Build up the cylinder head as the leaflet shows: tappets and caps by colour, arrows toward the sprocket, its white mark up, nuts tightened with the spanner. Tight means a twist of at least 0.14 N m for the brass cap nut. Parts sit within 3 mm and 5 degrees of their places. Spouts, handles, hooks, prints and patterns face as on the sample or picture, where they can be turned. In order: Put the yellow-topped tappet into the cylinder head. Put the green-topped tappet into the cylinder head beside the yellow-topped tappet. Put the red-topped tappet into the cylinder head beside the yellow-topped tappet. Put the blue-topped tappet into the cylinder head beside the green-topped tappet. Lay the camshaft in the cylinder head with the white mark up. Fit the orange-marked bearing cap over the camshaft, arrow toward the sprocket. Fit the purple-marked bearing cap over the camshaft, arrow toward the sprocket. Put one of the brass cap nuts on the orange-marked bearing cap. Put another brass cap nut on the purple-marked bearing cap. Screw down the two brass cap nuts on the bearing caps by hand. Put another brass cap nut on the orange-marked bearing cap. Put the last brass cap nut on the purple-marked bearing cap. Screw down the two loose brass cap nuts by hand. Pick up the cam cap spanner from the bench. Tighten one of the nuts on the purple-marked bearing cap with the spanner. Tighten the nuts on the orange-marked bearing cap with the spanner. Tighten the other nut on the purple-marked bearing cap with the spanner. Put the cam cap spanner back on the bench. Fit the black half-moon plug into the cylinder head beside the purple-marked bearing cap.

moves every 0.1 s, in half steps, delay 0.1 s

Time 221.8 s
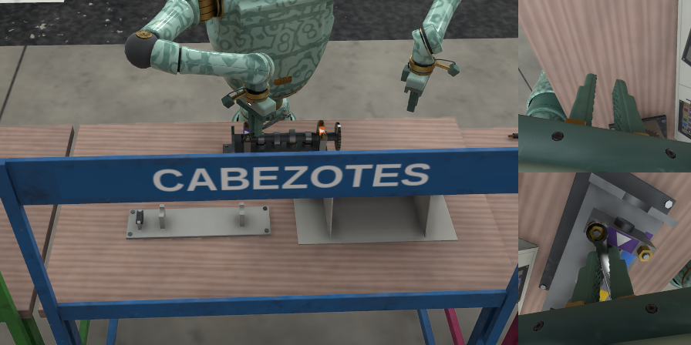C545 R501806599500600499435501576011e429741604 L610797616500600501458501409020e636726682

R504498492500536500500
R504498492498536501500
R503498493501534502500
R502498496501522502500
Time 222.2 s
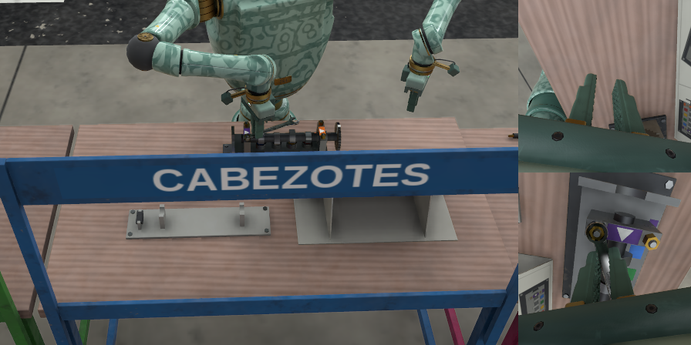C545 R502806597500600499456501590011e430742604 L609797616500600501458501409020e636726682

hold
R500498500500504500500
hold
hold
R499498503500494500500
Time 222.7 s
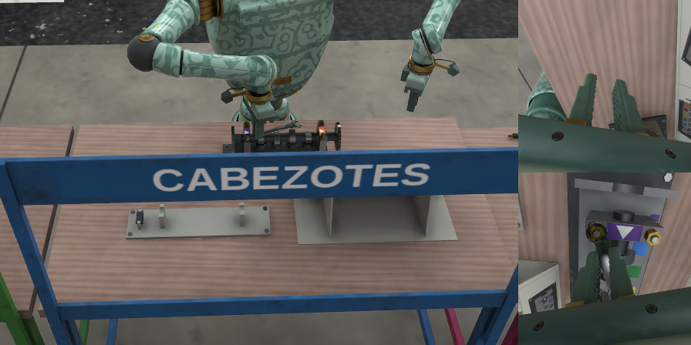C545 R502806597500600499462501592011e431743603 L609797616500600501458501409020e636726682

R498494504500486500500
R498480504500488500500
R501464502500490500500
R513450501500472500500
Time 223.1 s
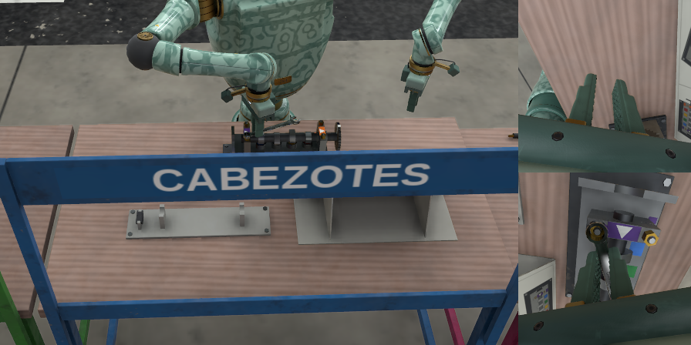C545 R502804597500600499456501590011e431742604 L609797616500600501458501409020e636726682

R524446501500448500500
R535456498500428500500e531458496
R539470498502416499500
R539484498502412499500
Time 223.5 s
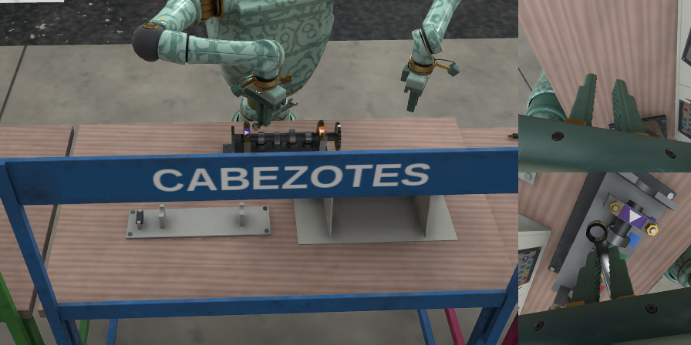C545 R506795597499600499429500570011e435735603 L609797616500600501458501409020e636726682

R539492498501412497500
R541496497501412497500
R540498500499412498500
R539502498499412498500
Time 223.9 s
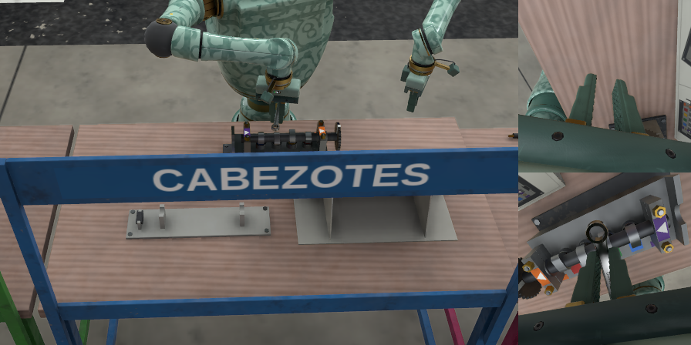C545 R515792596500600500401500513011e443731602 L609797616500600501458501409020e636726682

R539504498500412500500
R539506498502410499500
R539508498501410497500
R539510498499412498500
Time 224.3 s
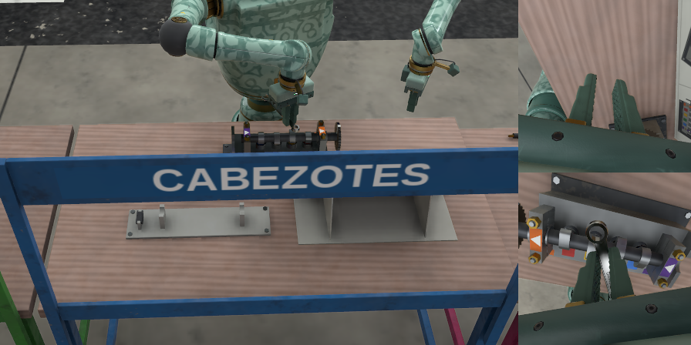C545 R523793596500600499414499450011e452729601 L609797616500600501458501409020e636726682

R539512498499410498500
R540514500500410500500
R540516500500412500500
R538520499499416498500
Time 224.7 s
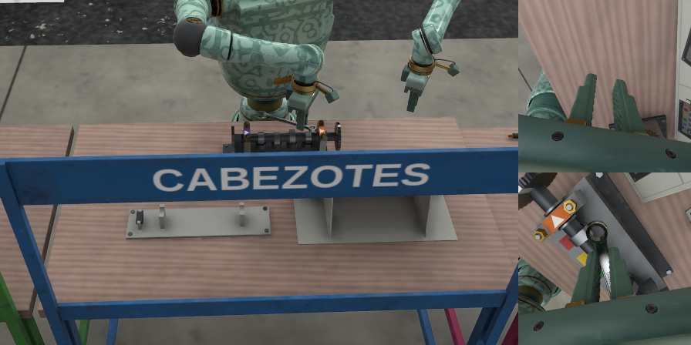C545 R533797595500600499469499405011e461729601 L609797616500600501458501409020e636726682

R533520499499422498500
R526518499499442498500
R516516499500464500500
R506510501500482500500
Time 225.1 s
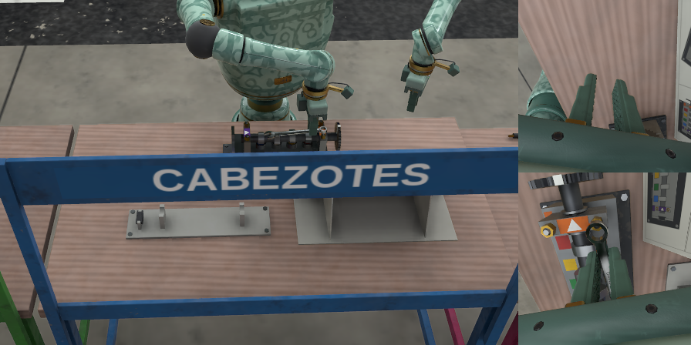C545 R540801595501600499518499402011e468731601 L609797616500600501458501409020e636726682

hold
R498498501
hold
hold
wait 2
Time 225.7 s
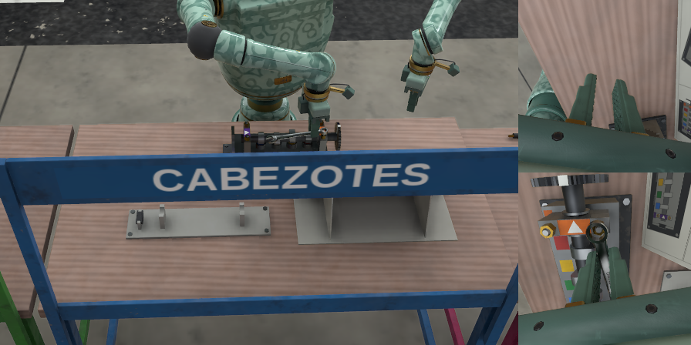C545 R540802595501600499523499403011e469732601 L609797616500600501458501409020e636726682

R500500500496500505500
R500502500489500512500
R503502501487498516500
R501502502487498513500
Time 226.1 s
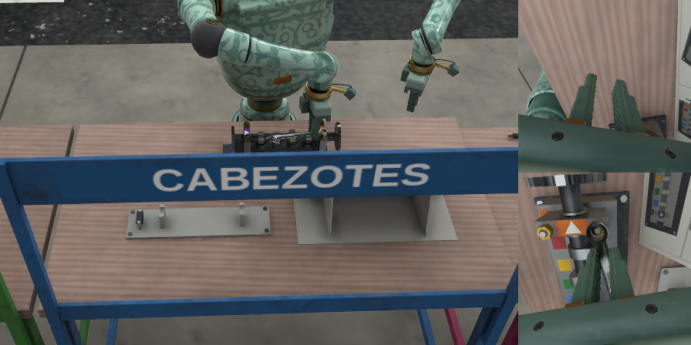C545 R540803594496600494523495403011e472731602 L609797616500600501458501409020e636726682

R499502503493500507500
R497502499
R496500498
R496500498
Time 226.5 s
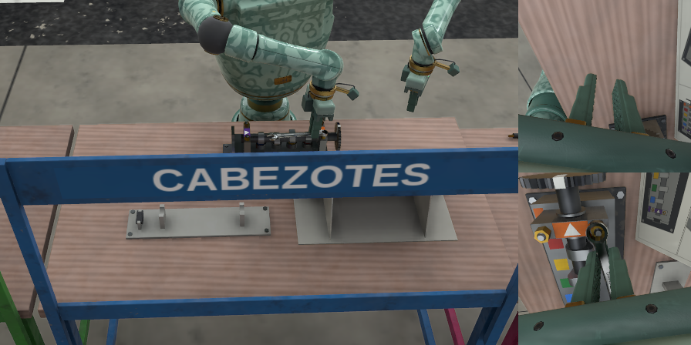C545 R540803594491599490524492403011e476729603 L609797616500600501458501409020e636726682

R497502499505500497500
R497504499511500491500
R499506498513500487500
R500504500511500488500
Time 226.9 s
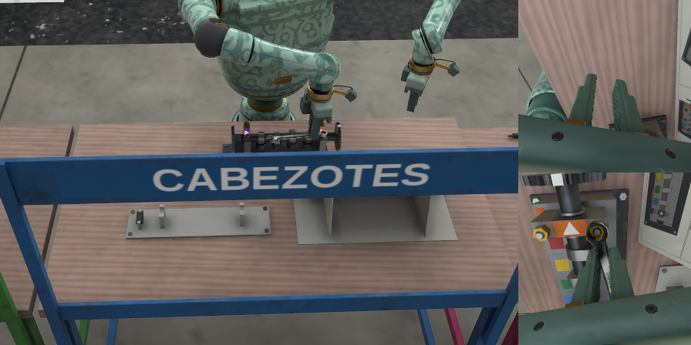C545 R540804594496600495524497403011e473731602 L610797616500600501458500409020e636726682

R500506500506502491500
R500506500
R500506500
hold
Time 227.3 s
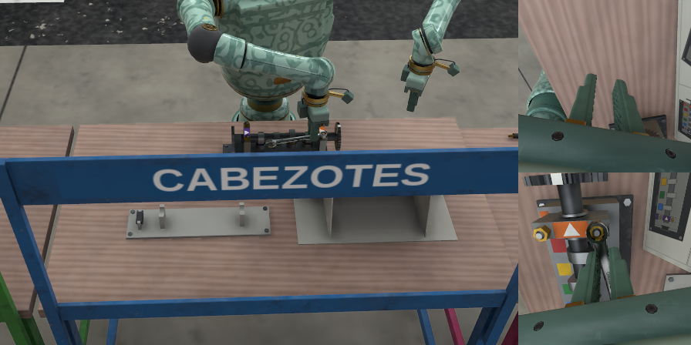C545 R540805594501600500523500403011e469734601 L609797616500600501458500409020e636726682

hold
hold
R499498503498514501500
R498498508498528501500
R499498510500536500500
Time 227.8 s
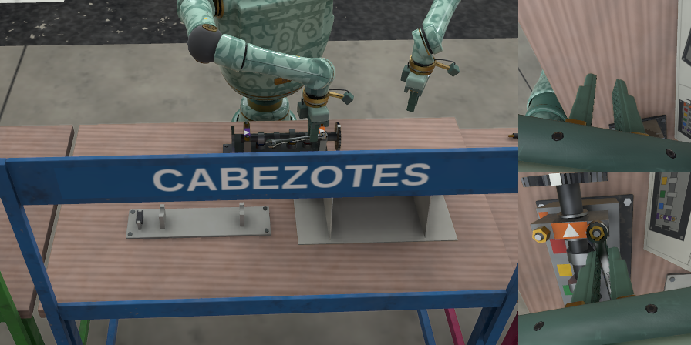C545 R540806594501600500520499402011e470734601 L609797616500600501458501409020e636726682

R499500510500538500500
R499498510500536500500
R501498509500536500500
R501498509501538502500
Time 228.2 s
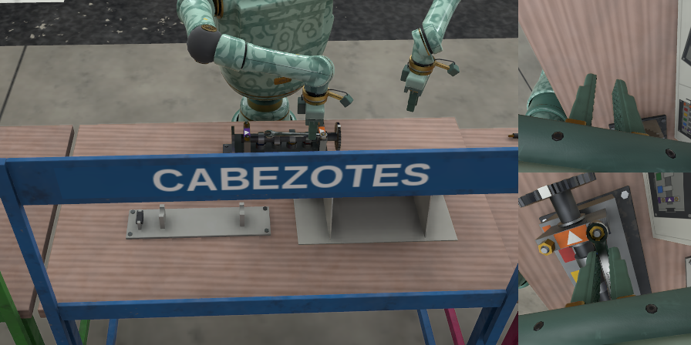C545 R540806596501600499494499400011e469734601 L609797616500600501458501409020e636726682

R501498509501536502500
R502500506501524502500
hold
hold
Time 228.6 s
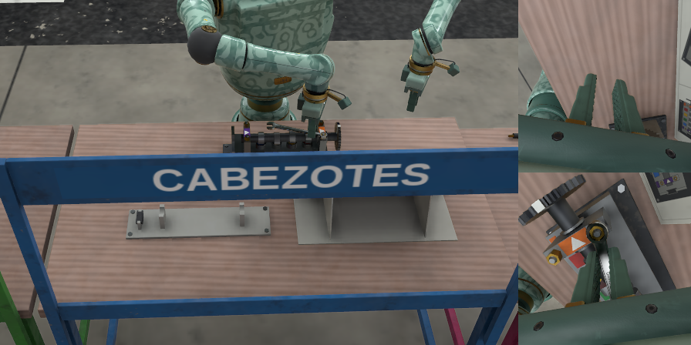C545 R540806598500600499473499404011e469735600 L609797616500600501458501409020e636726682

hold
R499498498500494500500
R498496497500488500500
R498484497500490500500
R498468501
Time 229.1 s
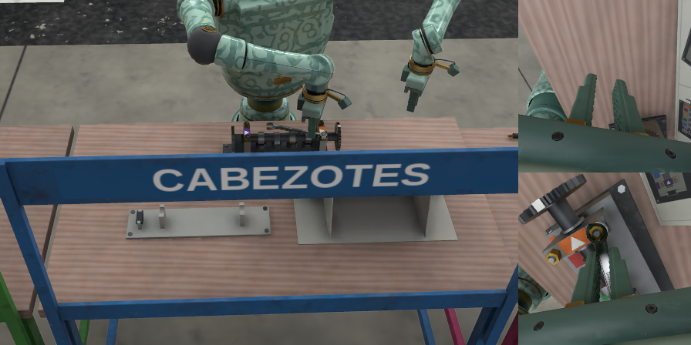C545 R540806598501600499477499403011e469735600 L609797616500600501458501409020e636726682

R498452516500502500500
R499450534501508502500
R499478556501514502500
R498514569500516500500
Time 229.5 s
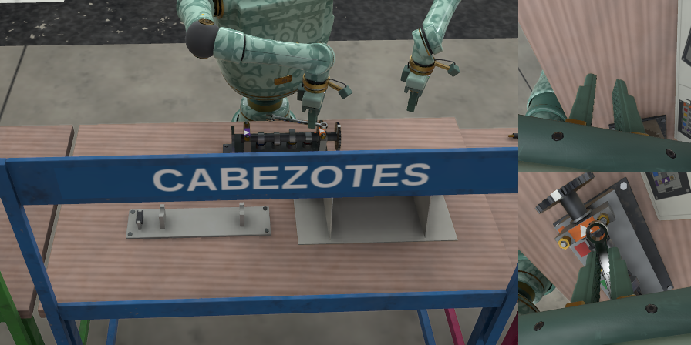C545 R540797601501600499475499403011e468730601 L609797616500600501458501409020e636726682

R497530557500512500500
R499526534500508500500
R498514516
R499504506
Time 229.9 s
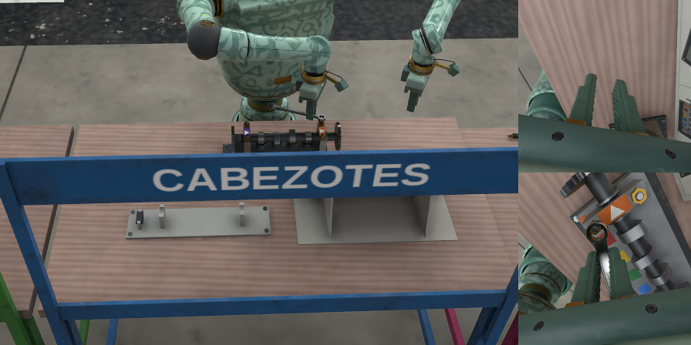C545 R539802612501600499467499406011e469732601 L609797616500600501458501409020e636726682

hold
hold
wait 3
R501498502501500504500
R503500501500500514500
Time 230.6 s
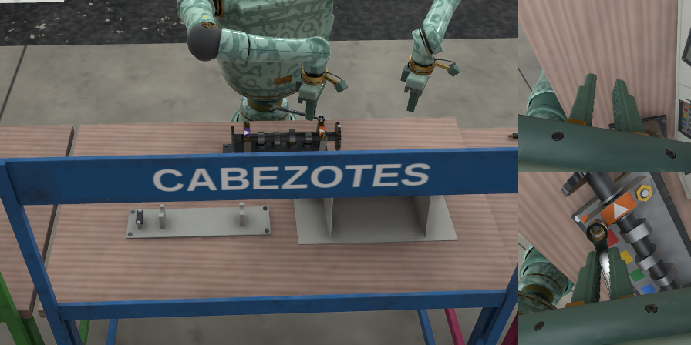C545 R539802612501600499466499406011e469732601 L609797616500600501458501409020e636726682

R504502502497500521500
R504502502498500518500
R502502503498500511500
R498502501499500506500
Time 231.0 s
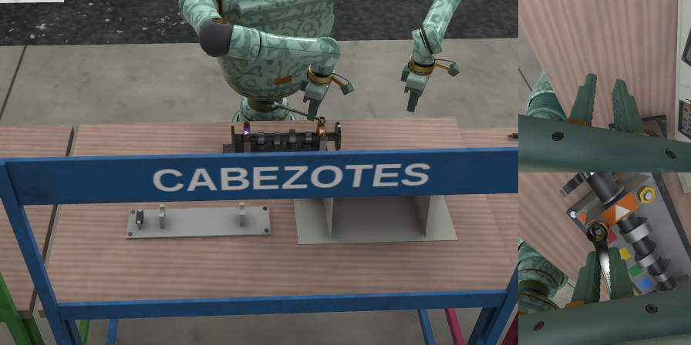C545 R540803613489599498467494406011e477730603 L610797616500600501458501409020e636726682

R496500501
R496500501
R496500501501500497500
R497502499501500490500
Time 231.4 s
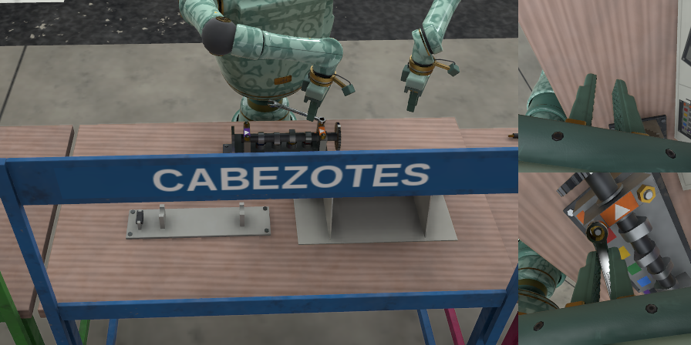C545 R540803613487599497467493406011e478730603 L609797616500600501458501409020e636726682

R497504499503500483500
R498506501503500483500
R500506500503502486500
R500506500
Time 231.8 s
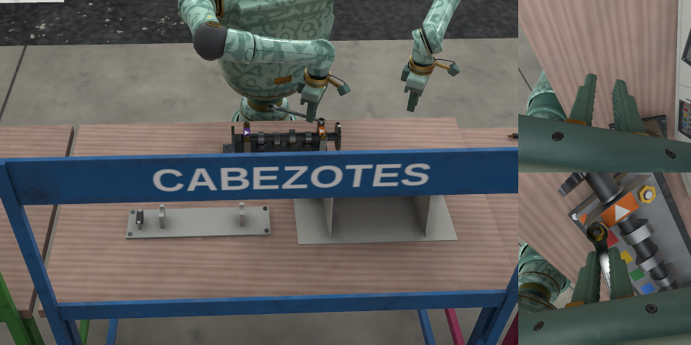C545 R540804613496600499467498406011e472733601 L610797616500600501458500409020e636726682

R500506500501500497500
R500506500
hold
hold
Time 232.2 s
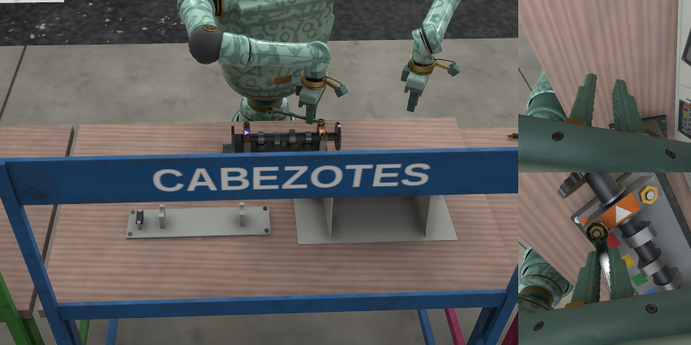C545 R540806613501600500466500406011e470735601 L609797616500600501458501409020e636726682

hold
R501498504498516501500
R503498508498530501500
R504498509500536500500
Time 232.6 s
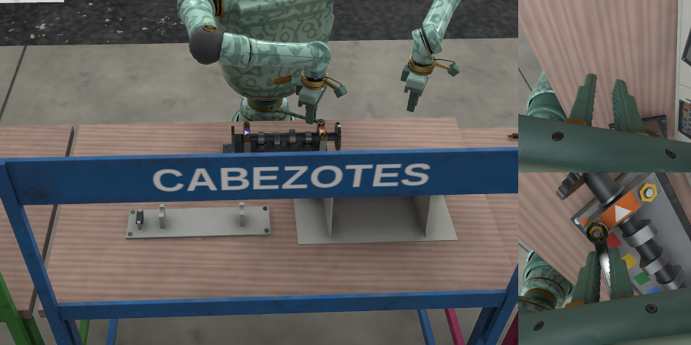C545 R540806613500600499459499409011e470735601 L609797616500600501458501409020e636726682

R503498508500536500500
R504498507500536500500
R506498508501536502500
R506498508501538502500
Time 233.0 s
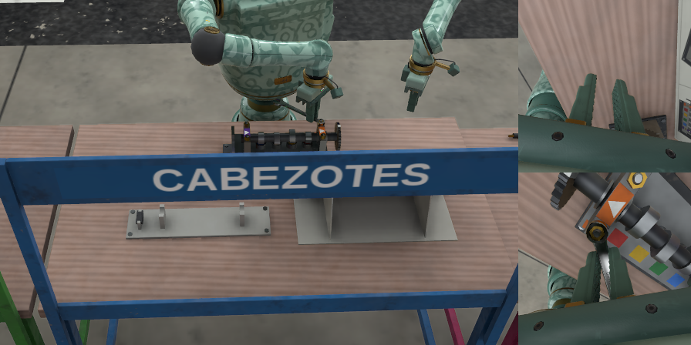C545 R541806615500600499437499422011e471736601 L610797616500600501458501409020e636726682

R504498507500536500500
R503498505500522500500
hold
hold
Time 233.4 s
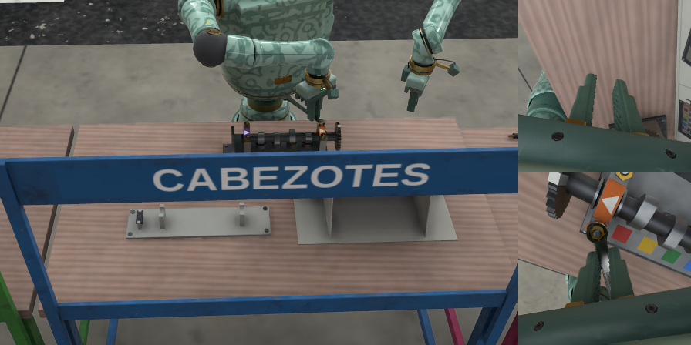C545 R542806616500600499424500435011e473737601 L609797616500600501458501409020e636726682

hold
R497498499501494502500
R496496498501488502500
R496482498500490500500
R494466499500500500500
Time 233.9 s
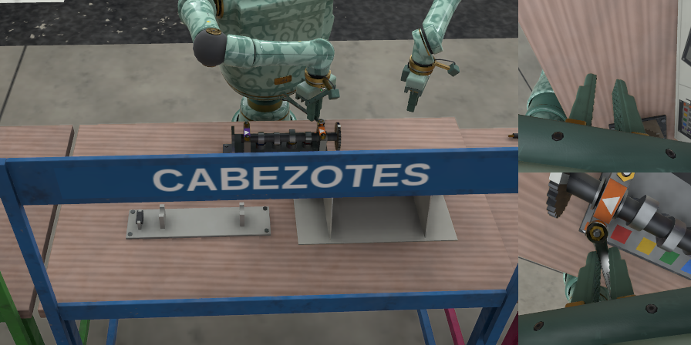C545 R542806616500600500427499432011e473737601 L609797616500600501458501409020e636726682

R481450501500516500500
R462446501500534500500
R437460499500556500500
R418480497501572502500
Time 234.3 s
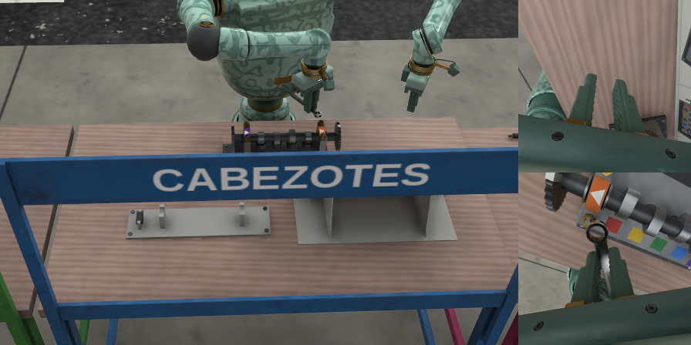C545 R538797615500600499420500440011e467732601 L610797616500600501458501409020e636726682

R408498496501580502500
R407508497501584502500
R407516497501584502500
R410522498501582502500
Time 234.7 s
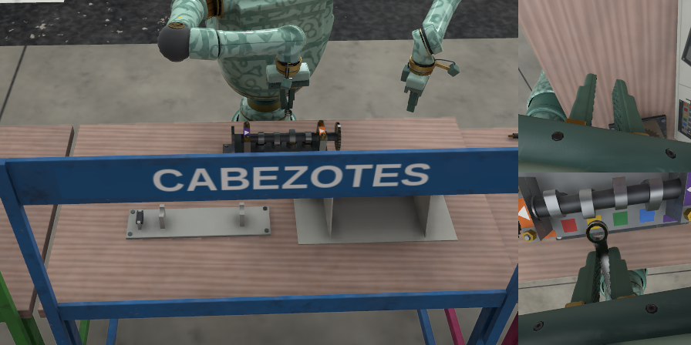C545 R520795614501600500400501493011e449733600 L609797616500600501458501409020e636726682

R420524498501572502500
R434522498501560502500
R451520499501544502500
R471516500500526500500e469508511
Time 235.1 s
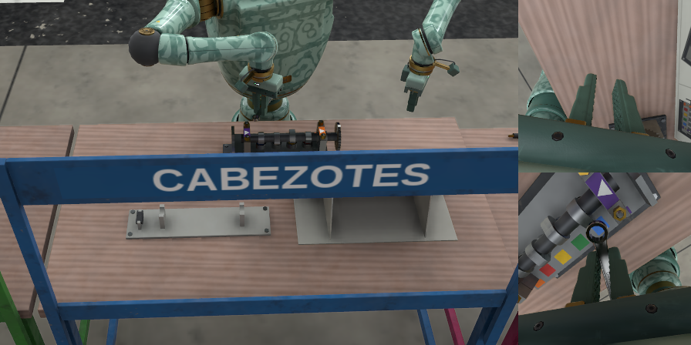C545 R504799614501600500409501540011e431739604 L609797616500600501458501409020e636726682

R487508502500512500500
hold
hold
hold
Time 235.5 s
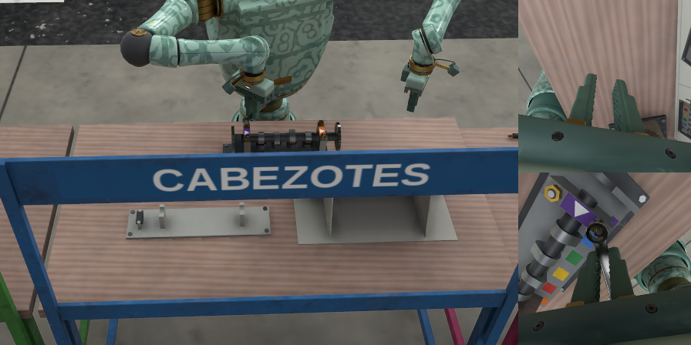C545 R499802613501600500417501556011e427740605 L609797616500600501458501409020e636726682

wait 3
R500500500507500500500
R501500502517500501500
R500500500521500498500
R500502500518500498500
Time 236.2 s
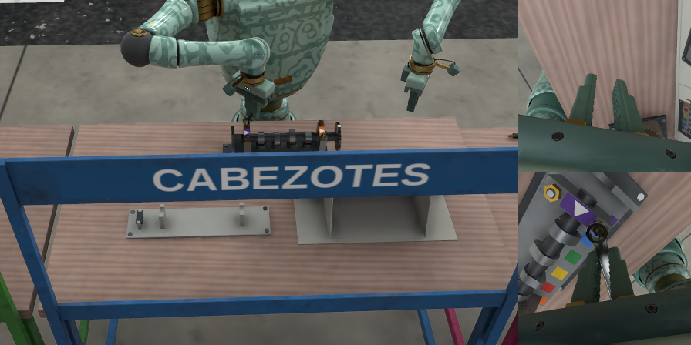C545 R499802613501600503417499555011e427741605 L609797616500600501458501409020e636726682

R498504501
R499502503
R501502504
R501500504
